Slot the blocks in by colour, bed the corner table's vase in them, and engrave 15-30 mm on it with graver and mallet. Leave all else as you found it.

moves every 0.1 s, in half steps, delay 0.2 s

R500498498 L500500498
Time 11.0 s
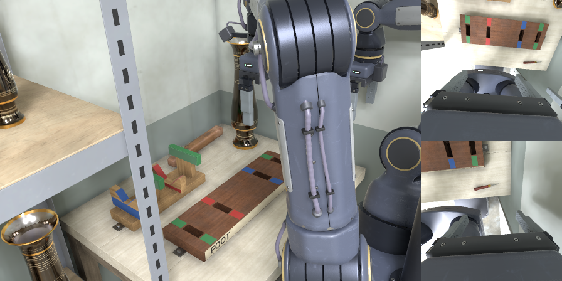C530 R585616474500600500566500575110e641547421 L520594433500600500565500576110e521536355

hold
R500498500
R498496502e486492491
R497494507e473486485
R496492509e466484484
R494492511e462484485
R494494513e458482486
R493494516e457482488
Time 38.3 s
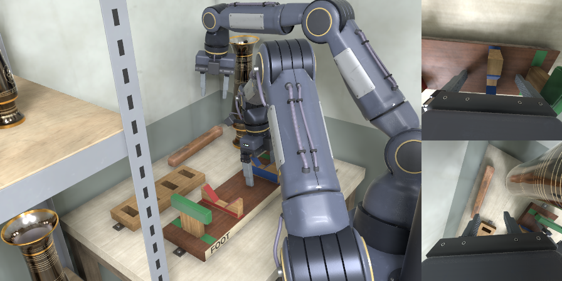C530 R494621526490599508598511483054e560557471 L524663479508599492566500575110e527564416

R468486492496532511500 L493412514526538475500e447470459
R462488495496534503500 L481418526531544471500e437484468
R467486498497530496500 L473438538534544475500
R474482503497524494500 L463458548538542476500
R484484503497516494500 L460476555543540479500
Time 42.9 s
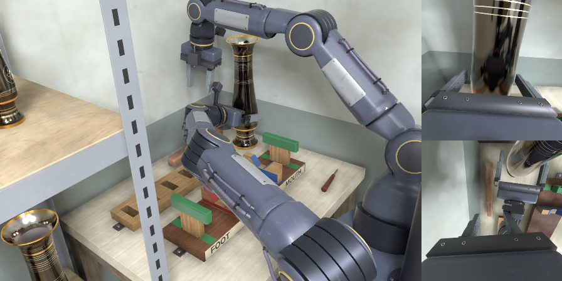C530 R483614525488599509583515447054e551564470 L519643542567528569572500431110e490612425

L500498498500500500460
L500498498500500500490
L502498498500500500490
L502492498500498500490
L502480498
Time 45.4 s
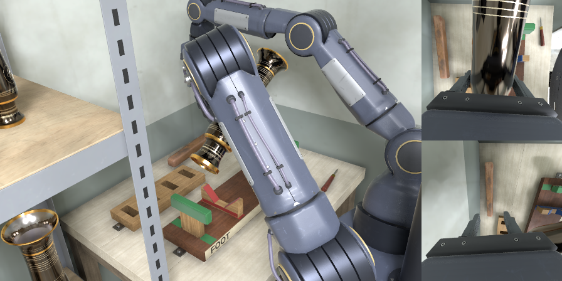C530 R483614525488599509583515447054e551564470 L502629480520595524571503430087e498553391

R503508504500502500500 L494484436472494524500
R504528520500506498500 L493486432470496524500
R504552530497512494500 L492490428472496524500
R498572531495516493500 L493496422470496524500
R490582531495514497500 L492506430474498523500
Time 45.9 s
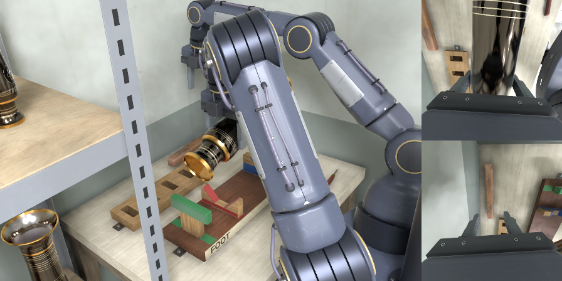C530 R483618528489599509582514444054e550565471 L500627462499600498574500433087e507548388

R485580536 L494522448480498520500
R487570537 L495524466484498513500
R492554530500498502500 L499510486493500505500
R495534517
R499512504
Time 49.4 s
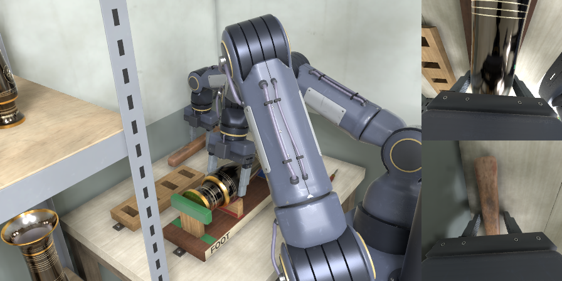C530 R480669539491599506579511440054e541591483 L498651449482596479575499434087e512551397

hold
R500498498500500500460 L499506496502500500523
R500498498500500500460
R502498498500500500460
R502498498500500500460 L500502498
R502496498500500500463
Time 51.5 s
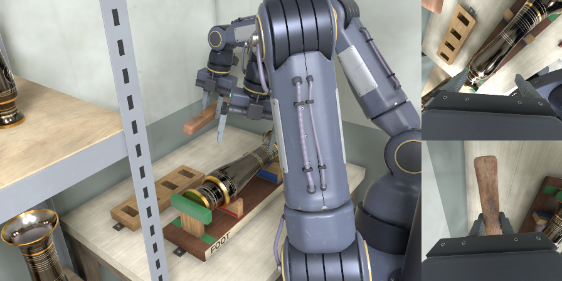C530 R491632517478597499589520459034e563556471 L512622452477597501597523499110e523540378

R517452464515440515500 L560484515535446499500
R515456464517440513500 L558492517534446495500
R515456464519440513500 L561498519533444491500
R514458467521440512500 L559504521530444488500e547502503
R514458469523440512500 L559512521528444484500
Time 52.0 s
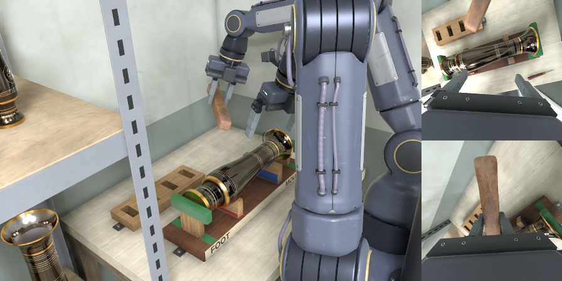C530 R496620507467594496593534516034e578548468 L527618456471594519584515552110e533537371

R514458469525440511500 L559516521525442483500
R512458469525442511500 L557520521520442480500
R513460471524444509500 L555524522516444477500
R510458469526444509500 L555530520511442473500
R510458469528444509500 L553534520509442474500
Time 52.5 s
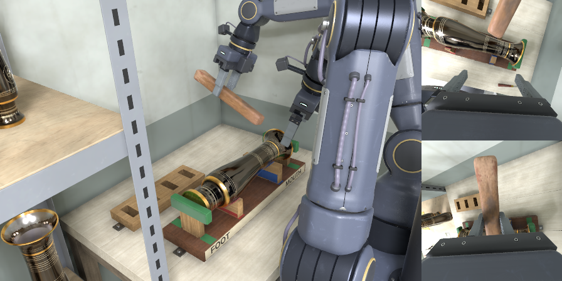C530 R499610501459591496569534564034e590544465 L541621462473593525551492586110e545539374

R510458469528444509500 L551536519505444475500
R508456470528444509500 L548540517501442473500
R506454468530444508500 L546544517497442472500
R506454468530446506500 L542546516493444473500
R504448467530444508500 L540552515491442475500
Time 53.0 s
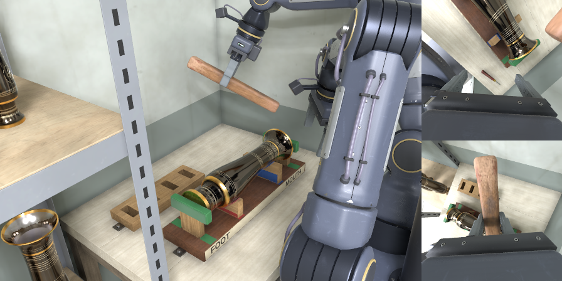C530 R501599493453588496523516596034e599542461 L555631468484597519495480598110e555545384

R498446468530446508500 L535556513489442478500
R489438465530448508500 L535564513490440480500
R475430466528454507500 L529570513490440482500
R464436470519468502500 L522570508491446485500
R455450478510484500500 L513570504494452489500
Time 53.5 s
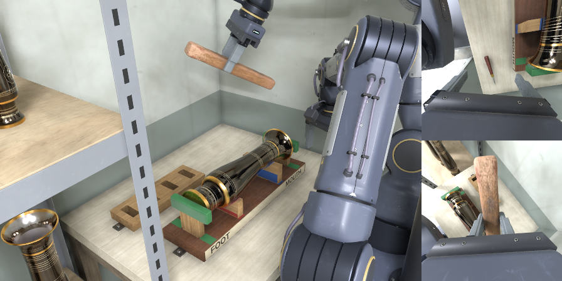C530 R501584484449586496469486594034e604541459 L566648473500600504438497578110e560554398

R463470489 L506552501498466492500
R482486493 L502522500
L502504498500496500500
hold
hold
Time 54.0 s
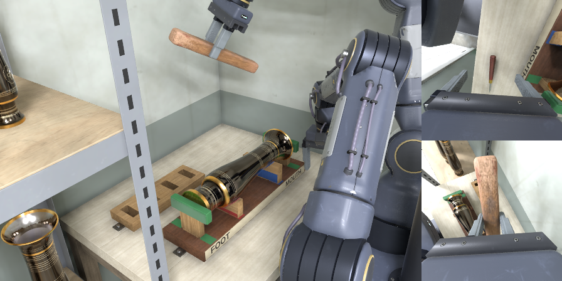C530 R492575481449586496459480589034e596542461 L569661474507600502417505555110e563562406

L501520496500500500460
L501542494500500500460
L501546494500500500460
L502534498
L500520498500500500460
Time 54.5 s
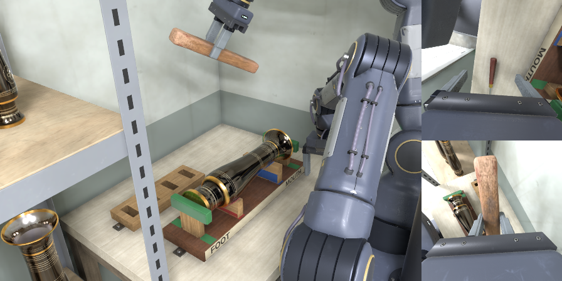C530 R492575481449586496459479589034e596542461 L569667474506600501416505555110e563564407

L499506496500500500460
L503500495500500500460
L505500495500500500460
L502500498500500500469
hold
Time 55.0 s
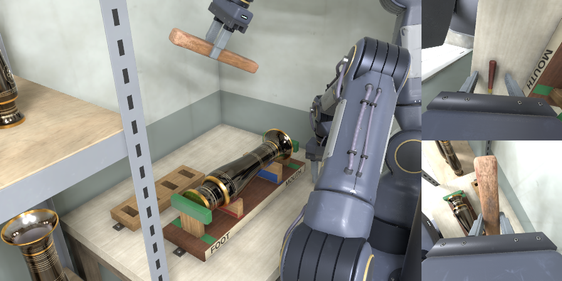C530 R492575481449586496459480589034e596542461 L569670474506600501416504555053e564566409

hold
hold
L502498498500500500471
hold
hold
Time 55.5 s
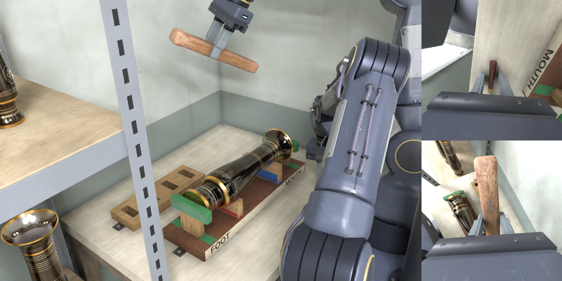C530 R493575481449586496459480589034e596542461 L569670474506600501416504555030e564566409

hold
L499490496
L499478496
L495458497502504502500
L487438498505512505500
L469424496510520510500
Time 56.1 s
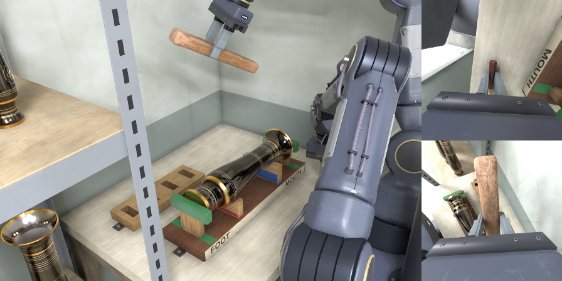C530 R492575481449586496459480589034e596542461 L569668474506600501416504555012e564565408

L446418492513526516500
R490508500502494502500 L429424490516528519500
R471528508505488505500 L422436489514528522500
R447546512506476511500 L416444490513528524500
R427554514510462518500 L419454492513528524500
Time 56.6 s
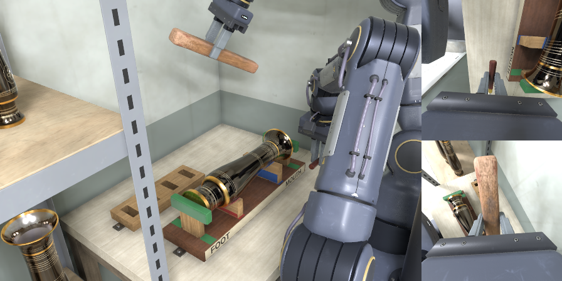C530 R492575481448586496459479589034e595542461 L561651473498600509426493567012e560554397

R416554517517452525500 L419456492511530524500
R413550515523450526500 L419460492509528525500
R415550513531452522500 L416462490509528527500
R416552510540454517500 L416464490507530527500
R424556505545458513500 L418466490503530526500
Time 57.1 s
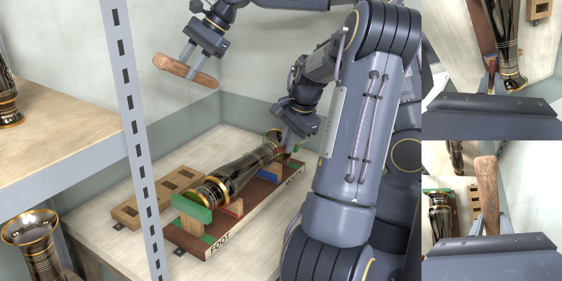C530 R475589486439578487438463569034e584548471 L539638471482596523451471582012e555546387

R429564494547460509500 L416468490501528526500
R446564482542466506500 L414470488501528526500
R468554472532476506500 L414472488499528527500
R488538472521484504500 L408474488497528527500
R499514484 L406476488497528525500
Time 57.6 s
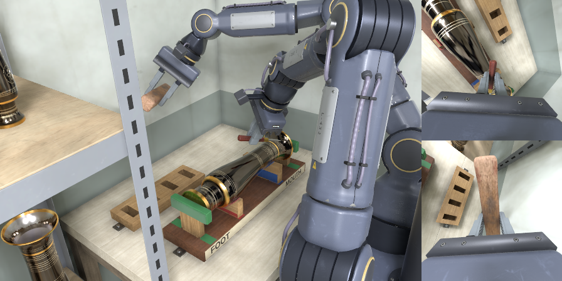C530 R453607487435576490424437518034e568557477 L514628469466587535487458590012e548541380

L399480485495528525500
L395488482495526525500
L409504475496522523500
L437520470499514516500
L468524474500506508500
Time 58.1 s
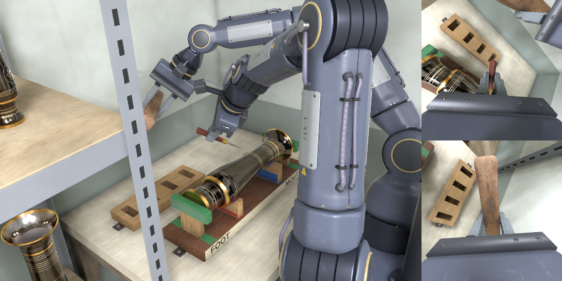C530 R452612483435575492424435507034e567558476 L490623466457580542518462591012e536539376

L491512485
hold
hold
hold
R494488503496502509500 L505500495500500502500
